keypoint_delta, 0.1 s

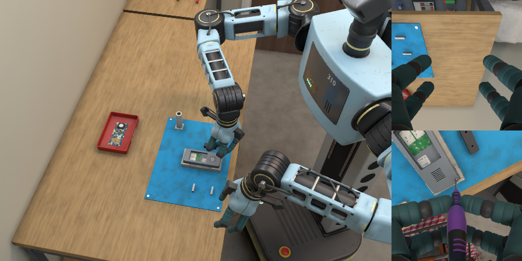R 89 1058 761, 2 100 0, 65 -1 76, 3, tips 18 -10 107, 19 9 107, -19 5 109, -19 -5 109. L 78 957 497, -34 94 6, -19 0 -98, 58, tips 19 37 131, 19 -36 131, -19 -37 131, -19 36 131. Base. Camera 1135, 0 79 62, 100 0 0

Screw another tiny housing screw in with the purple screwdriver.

R490502495496501511503501483t499510492i508485486m500483483r500517483 L500500500499500496500500504t500500500i500500500m500500500r500500500
